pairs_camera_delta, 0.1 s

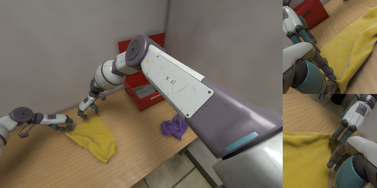R -374 154 810, -2 72 70, -86 35 -38, 53, tips 21 21 153, 30 95 155, 6 95 155. L -510 238 745, 1 70 71, -84 40 -38, 0, tips 23 -51 152, 31 -69 154, 6 -64 152. Base. Head -12 45. Camera 1546, 0 -71 -71

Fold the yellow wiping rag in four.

R: position x=-1 y=+2 z=+2 rotation rx=+0.4 ry=-0.1 rz=-0.1 grip=+1 thumb thumb_x=+0 thumb_y=+0 thumb_z=+0 index index_x=+0 index_y=+0 index_z=+0 middle middle_x=+0 middle_y=+0 middle_z=+0 | L: position x=+1 y=+1 z=+0 thumb thumb_x=+1 thumb_y=-23 thumb_z=-10 index index_x=-2 index_y=+17 index_z=-7 middle middle_x=+0 middle_y=+4 middle_z=-2 | base forward=+0 left=+0 turn_left=+0.0
